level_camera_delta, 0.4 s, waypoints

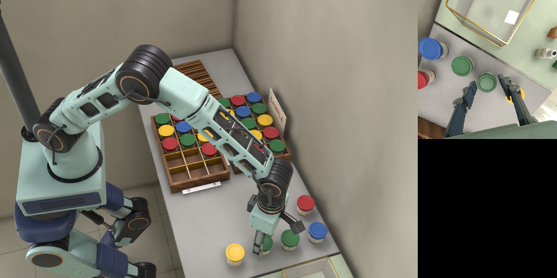R 143 1073 587, 0 100 1, -48 1 -88, 61. Base. Camera 1130, 0 75 66, 100 0 0

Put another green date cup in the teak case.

R500500500500500500484
